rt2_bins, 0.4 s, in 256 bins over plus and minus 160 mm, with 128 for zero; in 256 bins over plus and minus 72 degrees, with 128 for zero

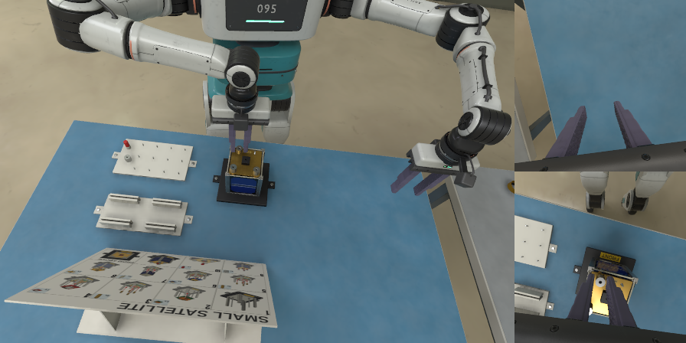R 398 -84 995, 0 0 -100, 9 100 0, 23. L 559 350 989, 0 0 -100, -20 -98 0, 52. Base. Camera 834 -138 1603, -50 13 -86, 12 99 8

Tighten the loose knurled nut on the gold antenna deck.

0 128 128 128 128 128 212 210 128 128 128 128 128 128 152 128 128 128
